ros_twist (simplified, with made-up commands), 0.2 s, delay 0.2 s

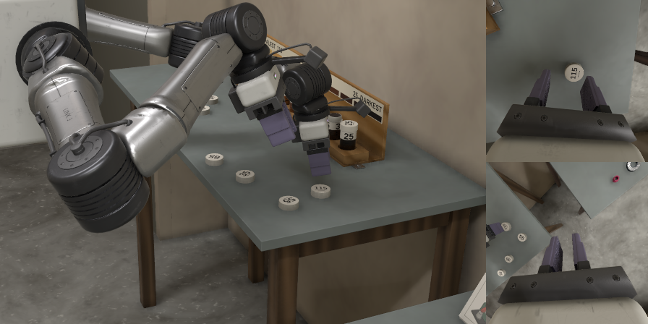R 327 -476 1071, 38 -21 -90, -49 -87 0, 20. L 533 -232 882, 19 -9 -98, -45 -89 0, 53. Base. Camera -158 -1482 1518, 35 84 -41, 92 -38 1

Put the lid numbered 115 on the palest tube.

right_twist: {linear: {x: -0.090, y: -0.118, z: 0.015}, angular: {x: 0.00, y: 0.00, z: 0.00}}
right_gripper: {position: 0.020}
left_twist: {linear: {x: -0.008, y: -0.005, z: -0.021}, angular: {x: 0.00, y: 0.00, z: 0.00}}
left_gripper: {position: 0.053}
cmd_vel: {linear: {x: 0.000, y: 0.000}, angular: {z: 0.00}}
